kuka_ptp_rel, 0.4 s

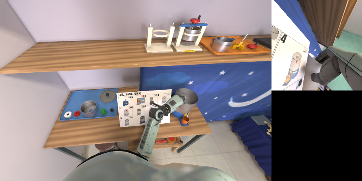R joints 53 3 113 -48 -49 44, 336 -553 993, 3 -69 -73, 1 -73 69, 28, tips 19 33 149, 31 81 150, 9 79 150, -14 49 79. Torso joints 648. Base. Head -30 47. Camera 99 -40 1628, 59 -34 -73, -50 -86 0

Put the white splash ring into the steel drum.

PTP_REL {A1 -0.09, A2 1.89, A3 3.62, A4 3.12, A5 -3.85, A6 -5.06}
GRIP(50.4)
SET_thumb({thumb_x -0.2, thumb_y -12.6, thumb_z 0.0})
SET_index({index_x 0.0, index_y 12.5, index_z 0.1})
SET_middle({middle_x 0.0, middle_y 13.7, middle_z 0.0})
